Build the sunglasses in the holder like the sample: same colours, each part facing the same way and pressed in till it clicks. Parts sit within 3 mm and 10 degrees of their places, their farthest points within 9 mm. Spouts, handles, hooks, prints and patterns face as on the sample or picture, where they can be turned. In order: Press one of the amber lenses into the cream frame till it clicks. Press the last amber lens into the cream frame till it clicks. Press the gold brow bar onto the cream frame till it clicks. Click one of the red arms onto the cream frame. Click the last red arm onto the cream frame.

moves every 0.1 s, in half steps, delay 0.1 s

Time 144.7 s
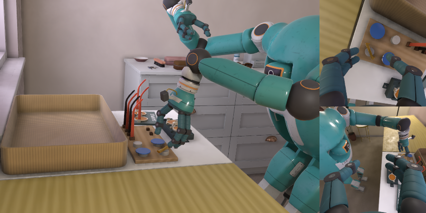C516 R538524585542544421411505455059t500461645i512538646m488538646e552546673 L511592494466594496448485584063t500540645i512461647m488461646e589548450

L502502496492528524500
L501500497491528523500
L501500497492528521500
L501502497493530523500
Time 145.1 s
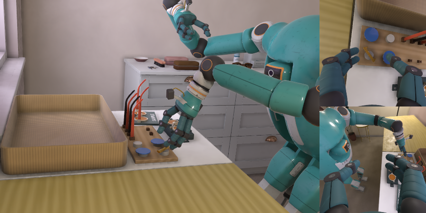C516 R538524585542544421411505455059t500461645i512538646m488538646e552546673 L511591494450586500471483594063t500540645i512461647m488461646e596549445

L501502494493530523500
L500500496492528521500
L501500497492528521500
L501502497491528523500
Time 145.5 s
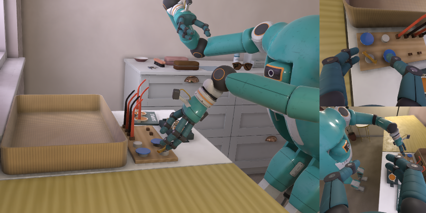C516 R538524585542544421411505455059t500461645i512538646m488538646e552546673 L511591493436577508495485599063t500540645i512461647m488461646e605549440

L500502496492528524500
L500502496493530523500
L500502496492530521500
L500502496492530521500
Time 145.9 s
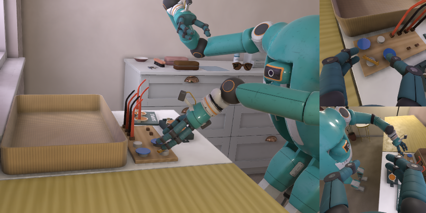C516 R538524585542544421411505455059t500461645i512538646m488538646e552546673 L511591493427565519519492598063t500540645i512461647m488461646e613548436

L500500496493528523500
L500500496492528524500
L498502497491530523500
L498502497492530521500
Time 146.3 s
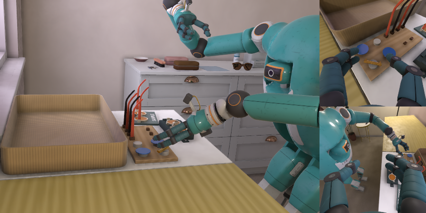C516 R538524585542544421411505455059t500461645i512538646m488538646e552546673 L511591492422553533540503591063t500540645i512461647m488461646e618546433

L499500498494526520500
L499500498496520517500
L499500498498514511500
hold
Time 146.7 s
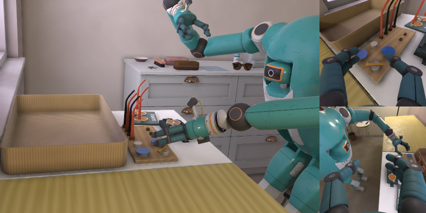C516 R538524585542544421411505455059t500461645i512538646m488538646e552546673 L510591492422543545556515582063t500540645i512461647m488461646e618540432

hold
hold
Li500492500
hold
Li500492500
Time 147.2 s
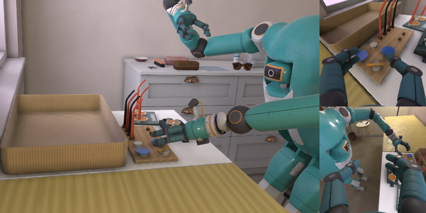C516 R538524585542544421411505455059t500461645i512538646m488538646e552546673 L510591492423542547558516580063t500540645i512459647m488461646e617538432

Li500492499
Li500492499
Li500492499
Li500492499
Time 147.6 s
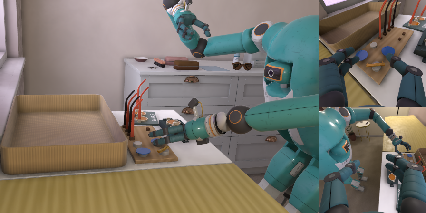C516 R538524585542544421411505455059t500461645i512538646m488538646e552546673 L510591492423542547558516580069t500540645i512449646m488461646e617538432

Li500492499
Li500492498
Li500492498
Li500492498
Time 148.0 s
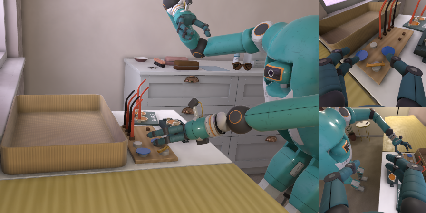C516 R538524585542544421411505455059t500461645i512538646m488538646e552546673 L510591492423542547558516580073t500540645i512440645m488461646e617538432

Li500492498
Li500492497
L504508502i500492497
L507518503i500493498
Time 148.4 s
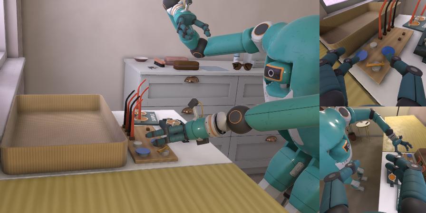C516 R538524585542544421411505455059t500461645i512538646m488538646e552546673 L510591492423542547558516580078t500540645i512431642m488461646e617538432

L508526502
L506528501i500496499
L503524501i500496499
L500518500
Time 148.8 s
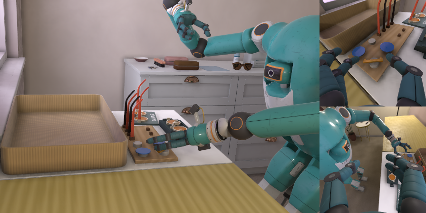C516 R538524585542544421411505455059t500461645i512538646m488538646e552546673 L512596492423542547558516580081t500540645i512424640m488461646e618543433

Li500497499
L500504500i500497499
hold
Lt500499500i500498500
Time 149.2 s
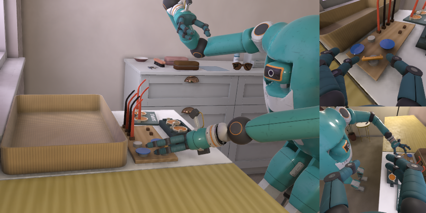C516 R538524585542544421411505455059t500461645i512538646m488538646e552546673 L512598493423542547558516580083t500540645i512420639m488461646e618545433

Lt500491500i500498500m500506500
Li500498500
Lt500491499i500497499m500506500
Li500497499m500506500
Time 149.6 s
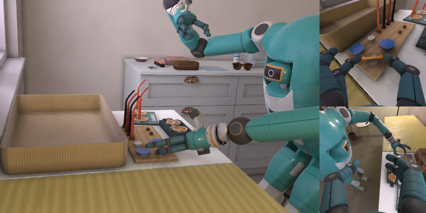C516 R538524585542544421411505455059t500461645i512538646m488538646e552546673 L512599493423542547558516580075t500533645i512417639m488465647e618545433

Lt500495499i500497499m500506500
Lt500493499i500497499m500506500
Lt500491498i500497499m500507499
Lt500490498i500497499m500508499
